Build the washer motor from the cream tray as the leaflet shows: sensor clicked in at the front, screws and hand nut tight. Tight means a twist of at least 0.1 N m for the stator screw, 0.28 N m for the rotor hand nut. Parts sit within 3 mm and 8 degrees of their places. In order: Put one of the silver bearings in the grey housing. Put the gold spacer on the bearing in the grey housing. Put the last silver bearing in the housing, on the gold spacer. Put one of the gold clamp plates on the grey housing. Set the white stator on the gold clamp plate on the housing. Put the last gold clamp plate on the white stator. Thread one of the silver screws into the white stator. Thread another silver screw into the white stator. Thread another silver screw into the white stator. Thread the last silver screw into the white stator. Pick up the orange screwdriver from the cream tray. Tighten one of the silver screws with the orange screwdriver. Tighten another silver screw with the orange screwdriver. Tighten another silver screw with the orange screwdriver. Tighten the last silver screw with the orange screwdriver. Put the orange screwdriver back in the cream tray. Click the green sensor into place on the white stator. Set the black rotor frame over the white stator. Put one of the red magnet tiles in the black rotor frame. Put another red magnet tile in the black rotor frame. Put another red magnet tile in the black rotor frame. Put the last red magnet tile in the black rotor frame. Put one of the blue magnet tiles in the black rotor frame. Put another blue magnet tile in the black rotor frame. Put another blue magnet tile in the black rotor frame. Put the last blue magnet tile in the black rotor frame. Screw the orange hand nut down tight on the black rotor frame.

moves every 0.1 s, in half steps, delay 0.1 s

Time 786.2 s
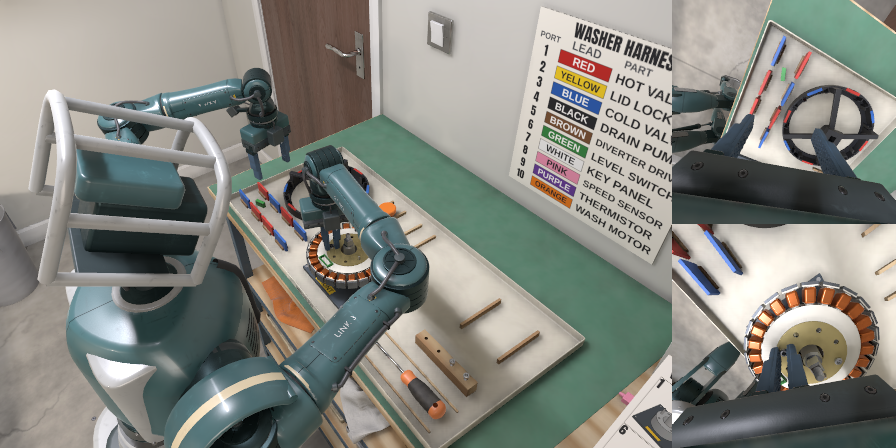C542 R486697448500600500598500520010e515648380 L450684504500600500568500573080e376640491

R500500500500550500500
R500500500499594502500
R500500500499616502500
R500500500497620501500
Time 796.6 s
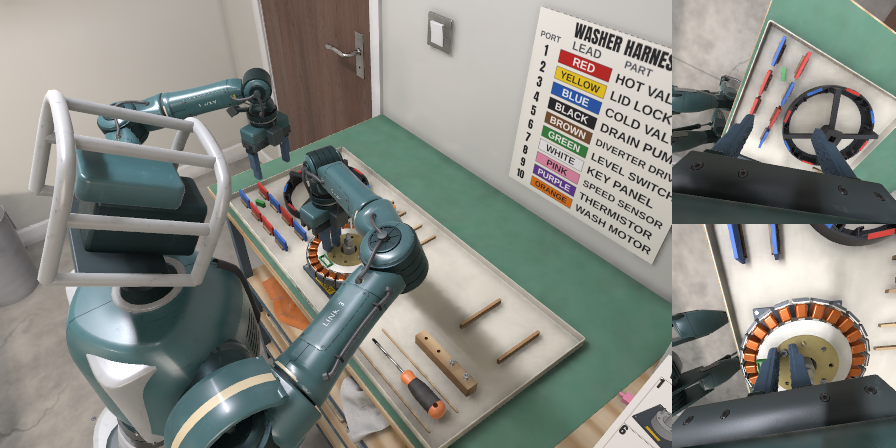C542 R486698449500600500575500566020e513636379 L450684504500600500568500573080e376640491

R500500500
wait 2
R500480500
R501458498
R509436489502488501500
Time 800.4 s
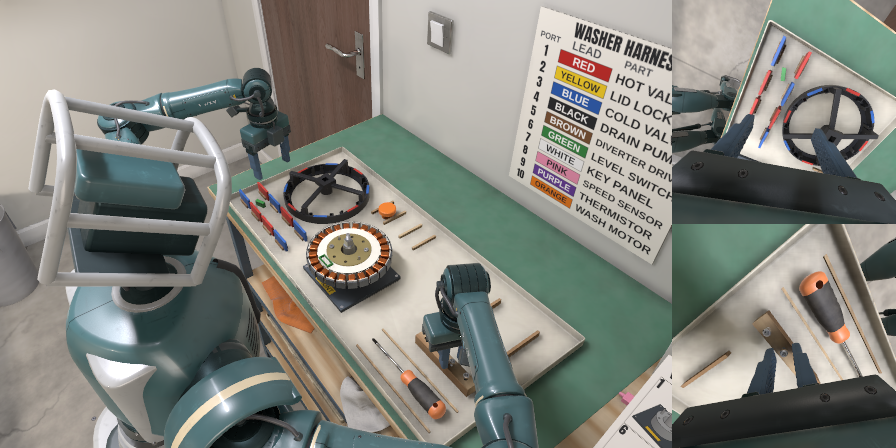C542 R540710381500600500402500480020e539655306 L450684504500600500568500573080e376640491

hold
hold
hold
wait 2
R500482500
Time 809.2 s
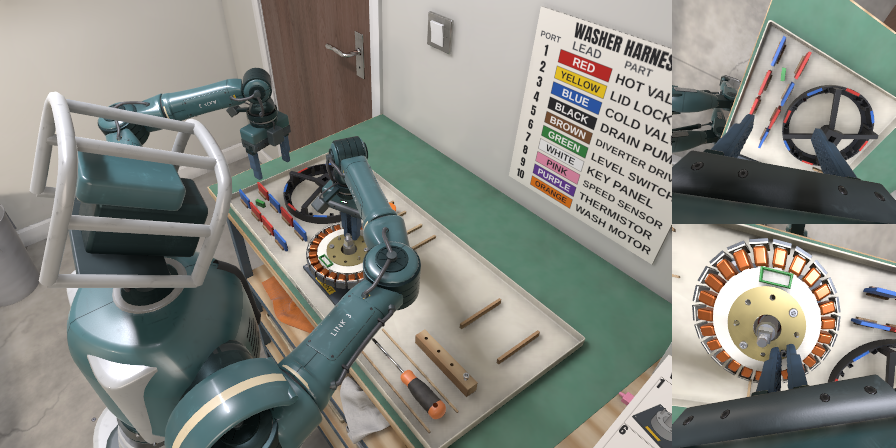C542 R497697456499600500421499561010e512649382 L450684504500600500568500573080e376640491

R499500497497620501500
R499500497497620501500
R500500500497618501500
R500500500497618501500
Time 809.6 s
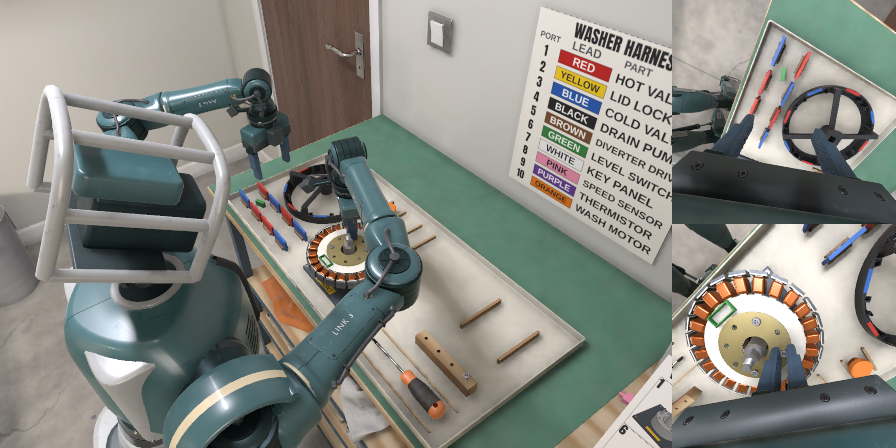C542 R497697456500600501498499600010e512650382 L450684504500600500568500573080e376639491

R500500500497618501500
R500500500497620501500
R500500500497610501500
R500500500497570501500
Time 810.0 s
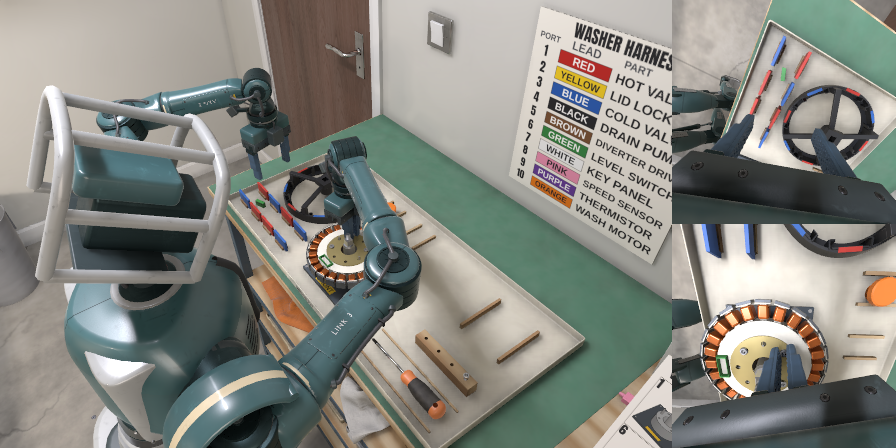C542 R497697456500600500575499567010e512650383 L450684504500600500568500573080e376639491

R500500500499526502500
hold
hold
R500500500500500500510
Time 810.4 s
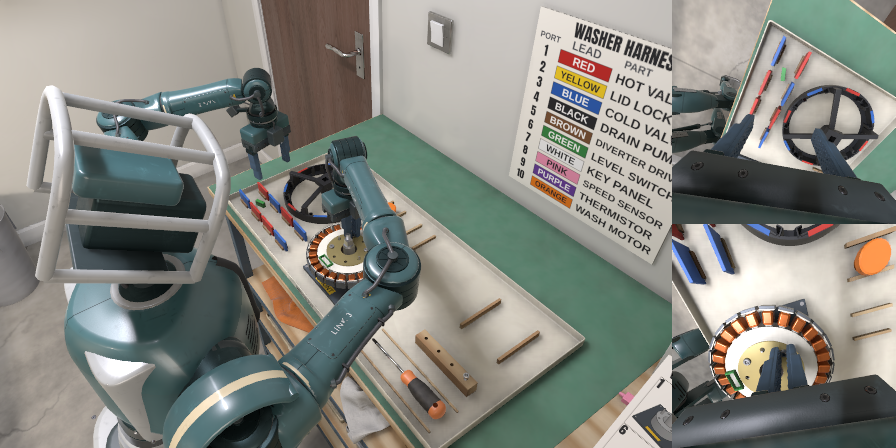C542 R497697456500600500587500550010e512650383 L450684504500600500568500573080e376639491

R500500500500500500509
hold
hold
R500500500500492500500
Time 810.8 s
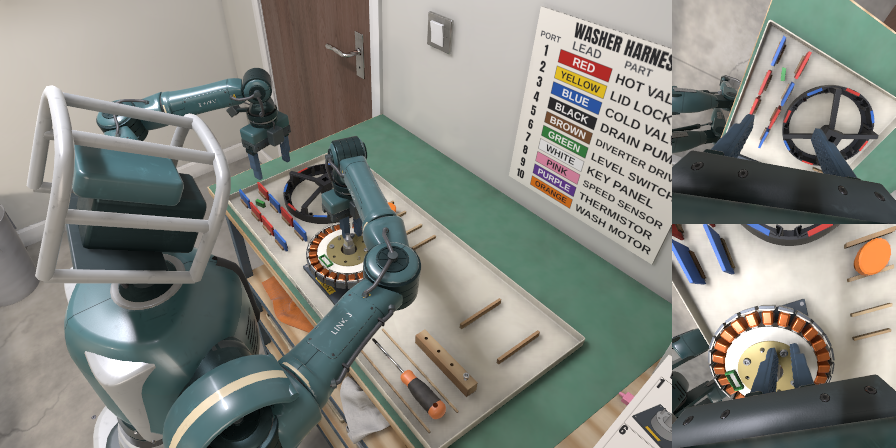C542 R497697456500600500587500550019e512650383 L450684504500600500568500573080e376639491

R500500500500454500500
R498500499500414500500
R498500499502392501500
R498500499503388499500
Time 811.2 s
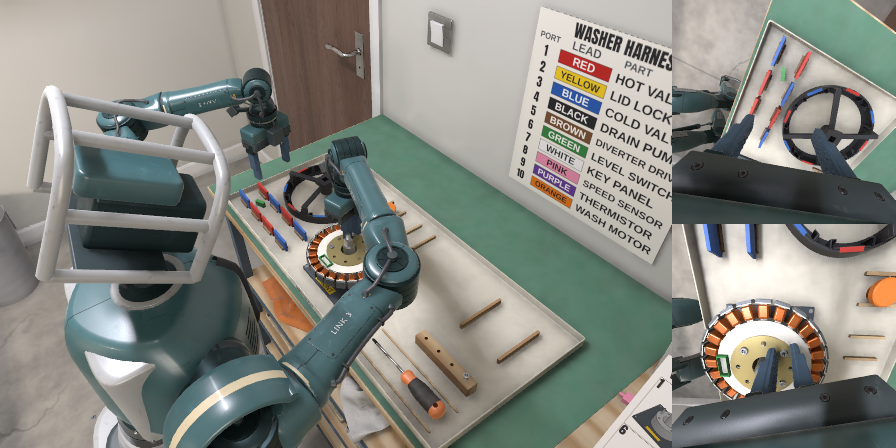C542 R497697456500600500559500581019e512650383 L450684504500600500568500573080e376639491

R500500500503388499500
R500500500501388498500
R500500500500386500500
R500500500500388500500
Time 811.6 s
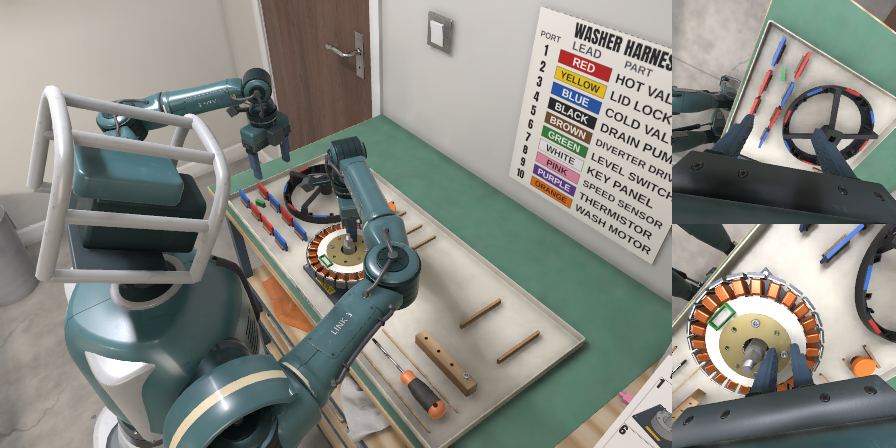C542 R497697456500600500480500598019e512649383 L450684504500600500568500573080e376639491

R501500498503388499500
R501500498503388499500
R503500499501388498500
R500500500500388500500
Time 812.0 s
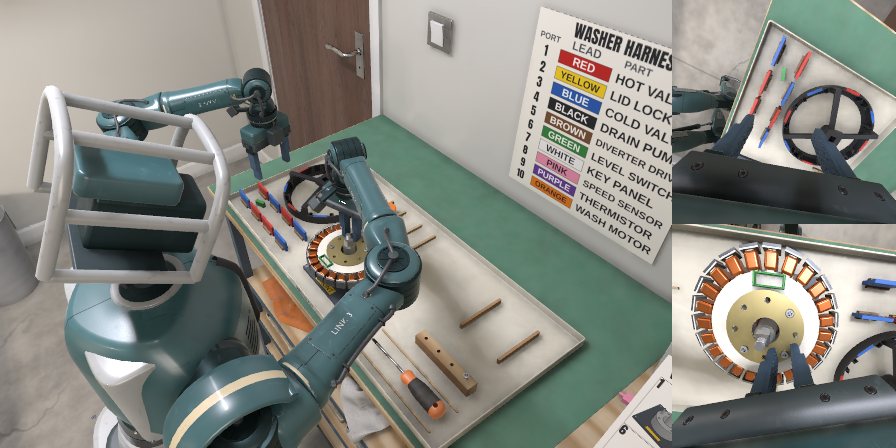C542 R497697455500600500415500552019e512649382 L450684504500600500568500573080e376639491

R500500500500386500500
R500500500502386501500
R502500501503388499500
R502500501503388499500
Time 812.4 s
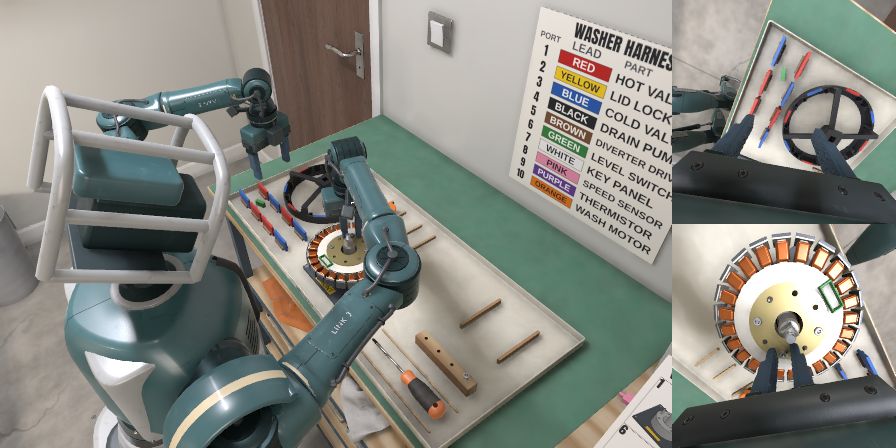C542 R497697455500600500404500471019e512649383 L450684504500600500568500573080e376639491

R500500500500388500500
R500500500500388500500
R500500500500388500500
R500500500503388499500
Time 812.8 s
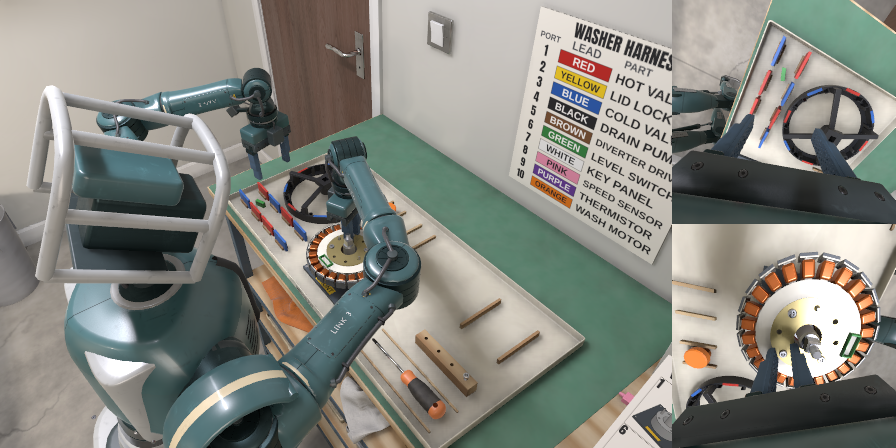C542 R497697455500600500456500410019e512649383 L450684504500600500568500573080e376639491

R499500502502388501500
R500500500500388500500
R500500500500388500500
R500500500503388499500
